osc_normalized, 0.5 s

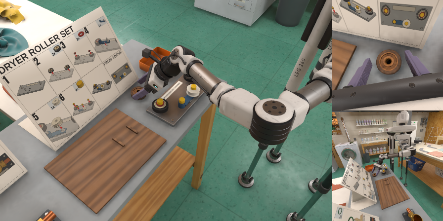R 635 -511 34, 42 -55 -72, -78 -62 1, 74. Base. Camera 1085 114 763, -46 -49 -74, -73 68 1

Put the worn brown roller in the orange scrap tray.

[0.009, -0.009, -0.063, 0.000, 0.000, 0.000, 0.28, 0.000, 0.000, 0.000]
